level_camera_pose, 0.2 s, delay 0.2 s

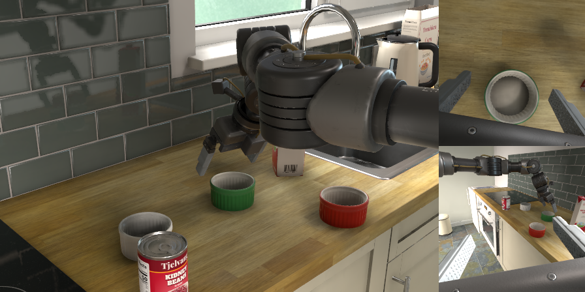R 654 252 882, -97 7 -23, -24 -26 93, 110. L 17 421 996, -29 85 44, 84 0 55, 110. Camera 508, 0 36 93, 100 0 0
R663563471403507477476474593110 L504605499471585544584500555110

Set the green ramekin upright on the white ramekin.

L506612499471585544584500555110
